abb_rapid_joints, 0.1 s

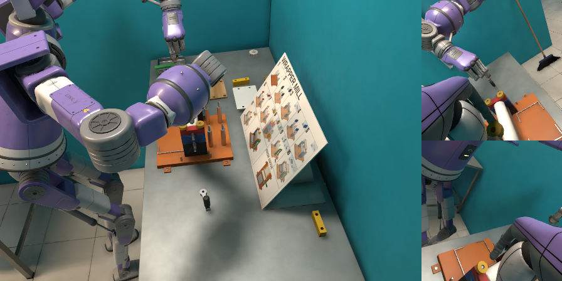R joints 116 77 -96 110 126 -78 -77, 365 -263 232, 0 0 -100, -27 96 0, 26, tips 15 19 124, 15 75 125, 7 43 74, -10 40 66. L joints 126 27 -99 97 128 -58 -45, 423 -45 293, 0 0 -100, 27 96 0, 10, tips 15 -29 124, 16 -62 125, 6 -45 63, -10 -42 56. Torso joints 466. Base. Camera 159 -988 878, 25 66 -71, 90 -42 -7
T_ROB_R: MoveAbsJ [116.2,77.2,-96.1,110.0,126.3,-78.2,-77.1], vmax, fine, tool0;
T_ROB_R: g_MoveTo 25.6;
T_ROB_R: Set_thumb [14.8,18.6,124.1];
T_ROB_R: Set_index [15.2,75.0,125.2];
T_ROB_R: Set_middle [6.6,43.3,73.7];
T_ROB_R: Set_ring [-9.8,40.1,65.9];
T_ROB_L: MoveAbsJ [126.4,27.1,-99.3,97.4,128.1,-57.6,-45.2], vmax, fine, tool0;
T_ROB_L: g_MoveTo 9.9;
T_ROB_L: Set_thumb [15.1,-28.7,124.0];
T_ROB_L: Set_index [15.6,-62.5,125.3];
T_ROB_L: Set_middle [6.3,-44.8,63.3];
T_ROB_L: Set_ring [-9.9,-42.3,56.1];
Set_torso [465.6];
Set_base [0.0,0.0,0.0];

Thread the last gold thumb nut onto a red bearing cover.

T_ROB_R: g_MoveTo 25.7;
T_ROB_R: Set_thumb [15.0,18.4,124.1];
T_ROB_R: Set_index [14.7,74.5,125.2];
T_ROB_R: Set_middle [6.6,43.3,73.8];
T_ROB_R: Set_ring [-9.9,40.9,65.2];
T_ROB_L: MoveAbsJ [122.4,26.2,-102.5,99.5,121.6,-49.8,-40.8], vmax, fine, tool0;
T_ROB_L: g_MoveTo 0.0;
T_ROB_L: Set_thumb [16.7,-45.5,119.1];
T_ROB_L: Set_index [18.1,-46.2,119.9];
T_ROB_L: Set_middle [6.3,-44.9,63.3];
T_ROB_L: Set_ring [-9.9,-41.5,56.5];
Set_base [0.1,-0.1,0.0];
